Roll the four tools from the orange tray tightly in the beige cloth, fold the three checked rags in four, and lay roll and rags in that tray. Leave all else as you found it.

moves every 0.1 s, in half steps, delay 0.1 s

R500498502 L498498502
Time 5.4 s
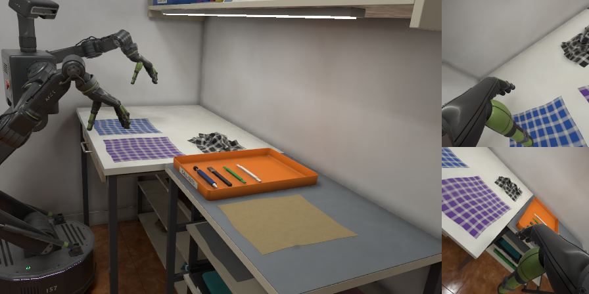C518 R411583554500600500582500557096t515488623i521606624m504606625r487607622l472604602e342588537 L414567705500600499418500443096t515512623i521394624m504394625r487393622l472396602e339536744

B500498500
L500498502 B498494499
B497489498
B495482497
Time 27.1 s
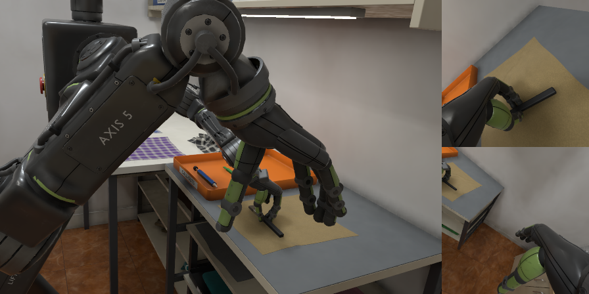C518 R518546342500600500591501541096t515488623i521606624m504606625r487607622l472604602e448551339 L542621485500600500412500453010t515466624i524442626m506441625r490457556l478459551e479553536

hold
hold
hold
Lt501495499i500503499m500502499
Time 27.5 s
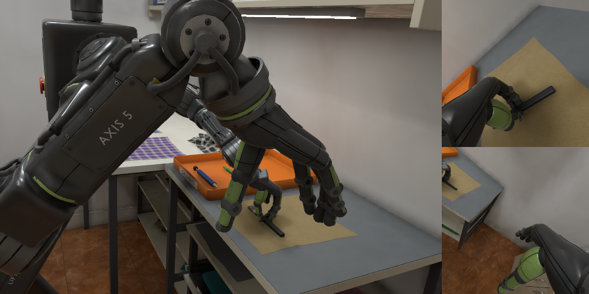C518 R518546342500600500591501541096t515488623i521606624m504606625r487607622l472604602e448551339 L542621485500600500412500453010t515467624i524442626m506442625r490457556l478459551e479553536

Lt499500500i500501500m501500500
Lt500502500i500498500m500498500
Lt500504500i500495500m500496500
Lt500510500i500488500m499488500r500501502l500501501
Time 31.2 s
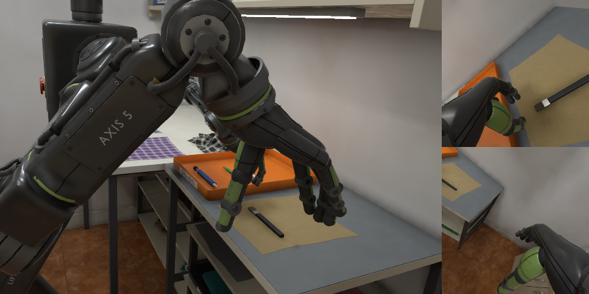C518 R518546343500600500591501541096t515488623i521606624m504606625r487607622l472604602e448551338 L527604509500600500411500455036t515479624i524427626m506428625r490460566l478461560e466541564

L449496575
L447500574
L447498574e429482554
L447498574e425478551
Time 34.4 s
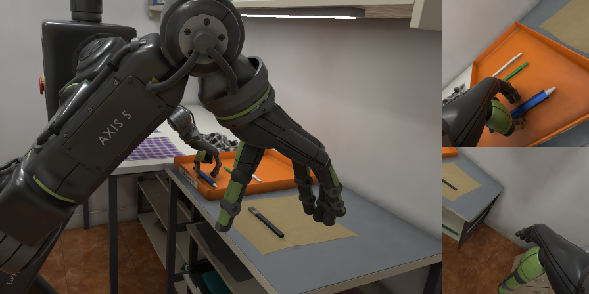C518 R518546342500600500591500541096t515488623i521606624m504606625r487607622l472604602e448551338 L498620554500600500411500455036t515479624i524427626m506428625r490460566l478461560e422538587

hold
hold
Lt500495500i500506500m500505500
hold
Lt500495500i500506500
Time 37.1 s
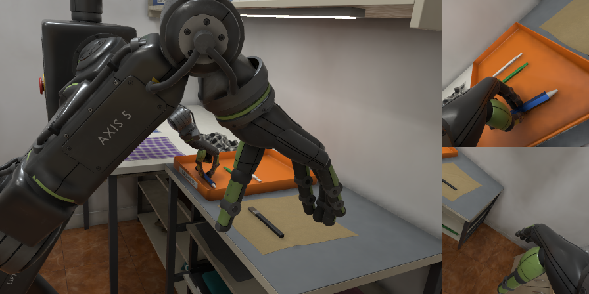C518 R518546342500600500591501541096t515488623i521606624m504606625r487607622l472604602e448551338 L498618554500600499411500455008t515466624i524445626m506443624r490459560l479460554e422538587

L506460491t500497499i500502499e507480504
L513452486t500497499i500501499m500502499r499499499l500500499
L517450479t499501502i501500501m500503501r500501506l500501505
L526458467t499501502
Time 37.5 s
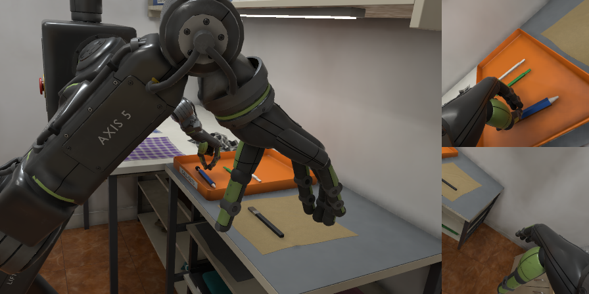C518 R518546342500600500591500541096t515488623i521606624m504606625r487607622l472604602e448551338 L500610552500600500411500455000t516461622i523450624m506445624r490459560l479460554e423534588

L536472455t499500502m500502501r500501506
L547486445t500496500m500503500
L552494440t500495500e584510471
L534498458t500498499i499501500m500501500e558506478
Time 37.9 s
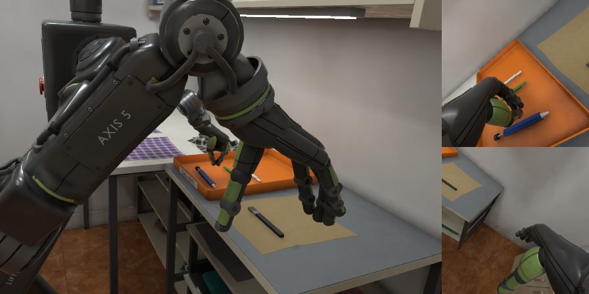C518 R518546342500600500591501541096t515488623i521606624m504606625r487607622l472604602e448551338 L509604541500600499411500455000t515460624i524449625m506448625r490460566l478461559e438535584

L511498486t501494498i499504499m500503499r500500498l501500499
Lt501489496i498506498m500505497r500500497l501500497
R495496503 L495498503r500500498l501500498
L495500503t501494498i499501499m500501499r500500499
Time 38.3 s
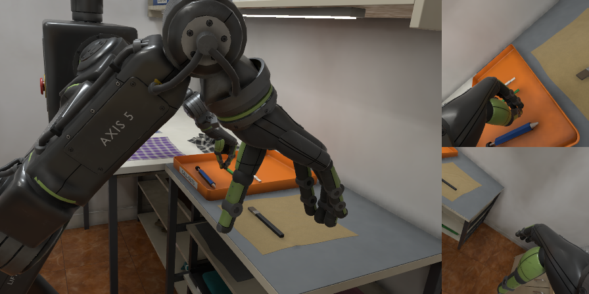C518 R518546342499600500591501541096t515488623i521606624m504606625r487607622l472604602e448551338 L512604537500600499411500455000t515458624i524450625m506450625r490460565l479461558e441535583

L492502509t500507500i501491501m500490501r500500501l500500501
L486504517500502500500t500518501i501482501m500480502r500500502l500500502
L478504528500504500500t500520501i501480500m500483501
L470506534500504500500t500516501i500485500m500486500
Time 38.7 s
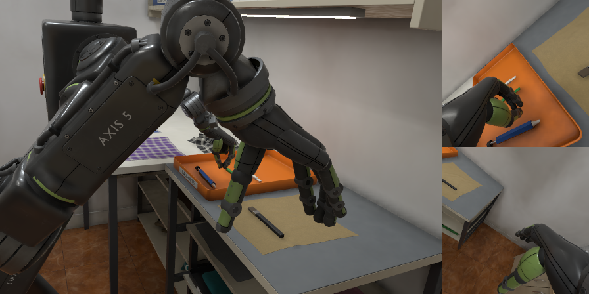C518 R518547342500600500591501541096t515488623i521606624m504606625r487607622l472604602e448551338 L510604538500600499410500456006t515463624i524443626m507441625r490460565l479461558e438535584

L468508536500504500500m500494499r500500501
L469508538500504500500t500503500i499497500
L469508538500504500500
L472510535500504500500
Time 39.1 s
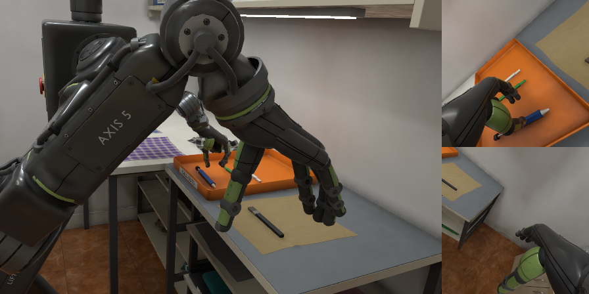C518 R518546342500600500591500541096t515488623i521606624m504606625r487607622l472604602e448551338 L503606547500600500409500459036t515479625i524428626m507428625r490460566l479461559e426534587

L475512531500504500500
L480514524
L486518517500502500500e485496503
L494522509
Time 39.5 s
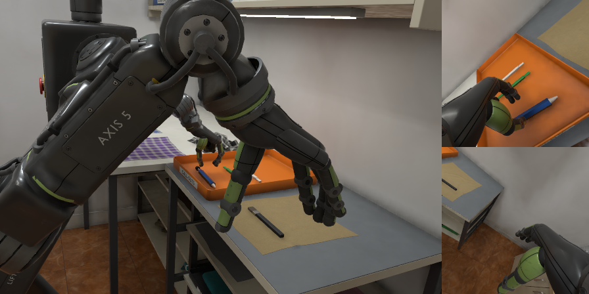C518 R518546342500600500591500541096t515488623i521606624m504606625r487607622l472604602e448551338 L498609553500600500408500461036t515479625i523427626m507428625r490460566l479461559e419533588

L499522506
L498518502
L498512502
hold
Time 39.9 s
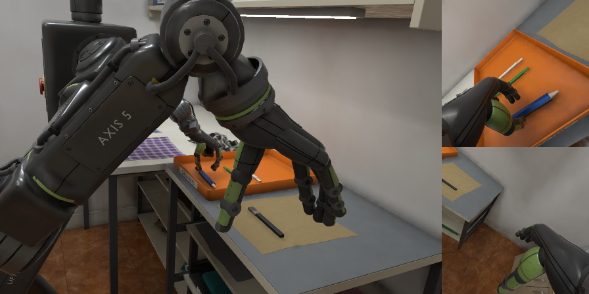C518 R518546342500600500591501541096t515488623i521606624m504606625r487607622l472604602e448551338 L498613554500600500408500462036t515479625i523427626m507428625r490460566l479461559e420534588

hold
hold
L502502500
L502506500
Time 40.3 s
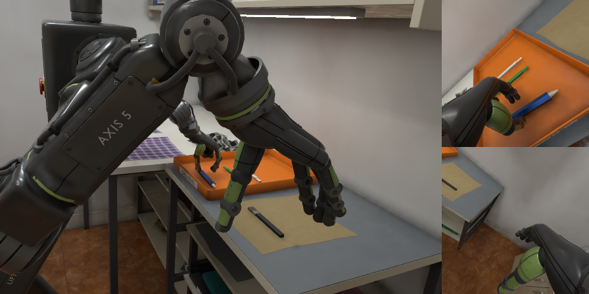C518 R518546342500600500591500541096t515488623i521606624m504606625r487607622l472604602e448551338 L498614554500600500408500462036t515479625i523427626m507428625r490460566l479461559e420535588

L500510500
L500514502
L500516502
L502516500
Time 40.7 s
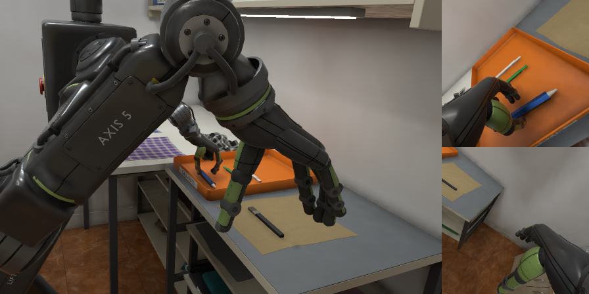C518 R518546342500600500591500541096t515488623i521606624m504606625r487607622l472604602e448551338 L498617554500600500408500461036t515479625i523427626m507428625r490460566l479461559e420536588

L502516500
L502516500
L500512500
L500508500
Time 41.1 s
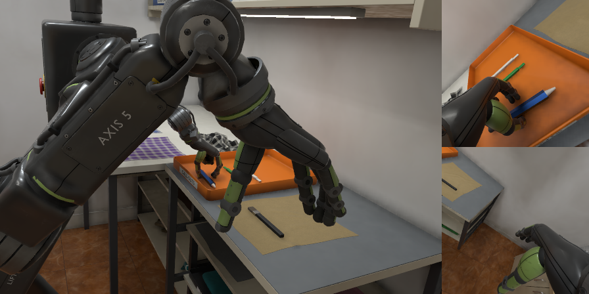C518 R518546342500600500591500541096t515488623i521606624m504606625r487607622l472604602e448551338 L499621553500600500408500462036t515479625i523427626m507428625r490460566l479461559e422538587

hold
hold
L498500502t500493500i501506500m500505500
hold
Li500506500
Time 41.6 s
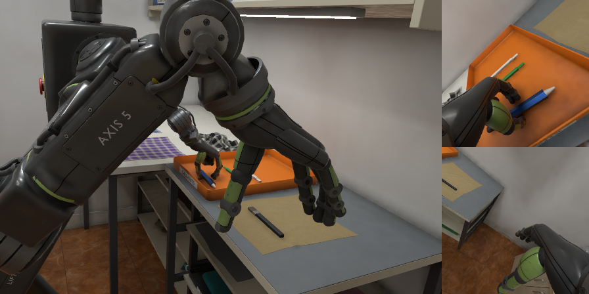C518 R518546342500600500591500541096t515488623i521606624m504606625r487607622l472604602e448551338 L499621553500600500408500461028t515474625i524432626m507431625r490460566l479461559e422538587

Lt500495500i500506500m500505500
Lt500495500i500506500
Lt500495500i500506500m500505501
Lt500495499i500507499m500505500
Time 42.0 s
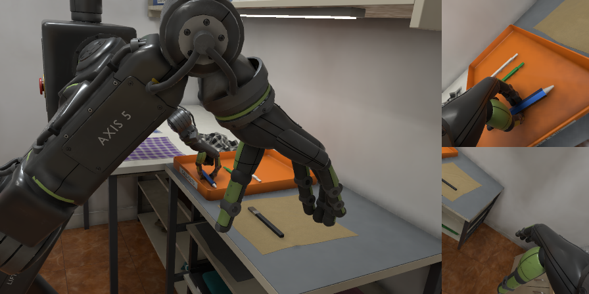C518 R518546342500600500591500541096t515488623i521606624m504606625r487607622l472604602e448551338 L499621553500600500408500461019t515470625i524437626m507436625r490460566l479461559e422538587

Lt500500499i499502499m500505500
Lt500496499i499503499m500502499
Lt501490498i499504499m499502499r500500499l500500499
Lt501485496i499506498m499503498r500500497l500500497
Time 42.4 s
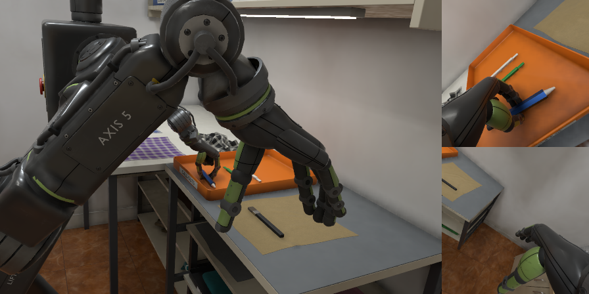C518 R518546342500600500591500541096t515488623i521606624m504606625r487607622l472604602e448551338 L499621553500600500408500461017t515471625i524439626m507438626r490460566l479461559e422538587

Lt501485496i499507498m499505498
Lr500500497
Lr500500497l501499498
Lr500500497l501499498
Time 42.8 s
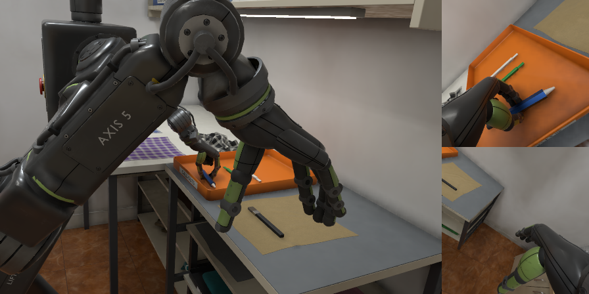C518 R518546342500600500591500541096t515488623i521606624m504606625r487607622l472604602e448551338 L499621553500600500408500461016t514469625i524439626m506438625r490460563l479460556e422538587

hold
Lt502487496r500500497l500500498
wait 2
Lr500499498l500499498
hold
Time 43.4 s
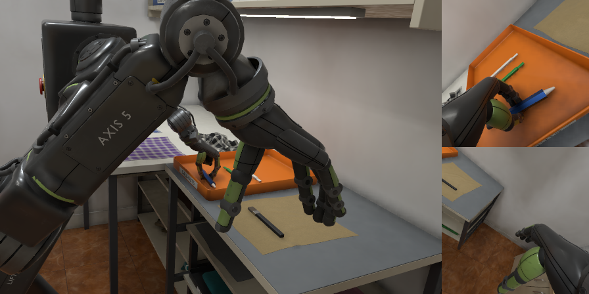C518 R518546342500600500591500541096t515488623i521606624m504606625r487607622l472604602e448551338 L499621553500600500408500461016t515469624i524439626m506438625r491460558l479459552e422538587

hold
L500496502r499499499l500499499
L500492502
L500486502
L500480500r500499499
L502472498
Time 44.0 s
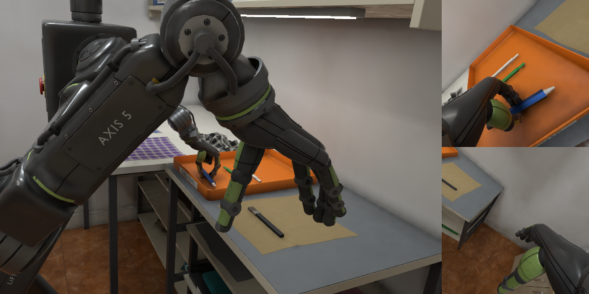C518 R518546342500600500591501541096t515488623i521606624m504606625r487607622l472604602e448551338 L499620553500600500408500461016t515469624i524439626m506438625r490459557l478458551e421538587

L503464495e503482503
L508456491e505476505
L511450486500498500500
L519452478
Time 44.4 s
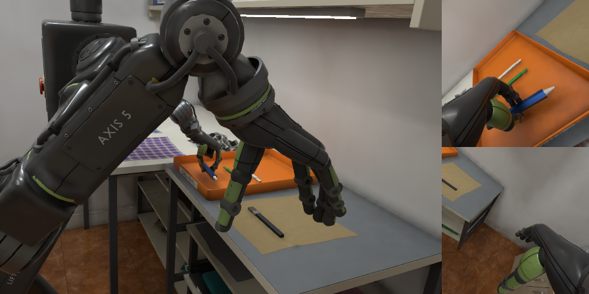C518 R518546342500600500591500541096t515488623i521606624m504606625r487607622l472604602e448551338 L499612552500600500408500461016t515469624i524439626m506438625r490458556l478458551e422534588

L528462467498498502500
L539476453497498503500
L547490443499498506500
L553496436499498506500e590508470
